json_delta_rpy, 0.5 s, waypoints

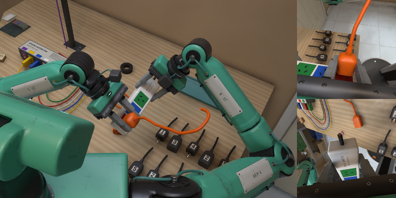R 492 -213 1024, 1 64 -77, -34 -72 -61, 54. L 364 -166 1038, -30 -66 -69, -84 52 -13, 37. Camera -144 -171 1731, 65 -5 -76, -3 -100 4

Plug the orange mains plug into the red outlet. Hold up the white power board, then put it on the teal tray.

{"right": {"position": {"x": -0.5, "y": 0.2, "z": 0.9}, "rotation": {"roll": 0.5, "pitch": 0.5, "yaw": 0.0}, "grip": 0.40}, "left": {"position": {"x": 2.6, "y": 5.3, "z": -9.8}, "rotation": {"roll": 1.5, "pitch": -3.2, "yaw": -1.0}, "grip": 0.00}}
